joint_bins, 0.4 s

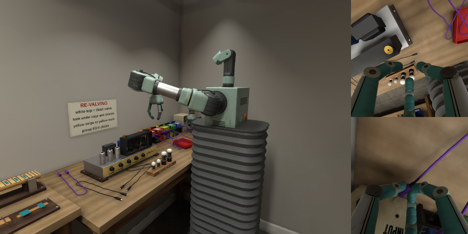R joints 91 52 -120 50 -92 77 69, 559 -549 46, 5 -1 -100, 12 99 0, 6, tips 0 -15 145, 8 7 143, -3 7 142. L joints 110 32 -96 108 -108 109 -48, 453 122 265, 0 0 -100, 4 -100 0, 31, tips 0 24 147, 20 -12 146, -20 -12 146. Torso joints 422. Base. Camera -315 1071 482, 54 -82 -17, -84 -55 1

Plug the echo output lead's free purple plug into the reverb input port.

172 137 118 161 109 160 131 29 128 128 128 128 128 128 128 128 128 128 128 128 128 128 128 128 57 128 128 128 128 128 128 128 128 128 128 128 128 128
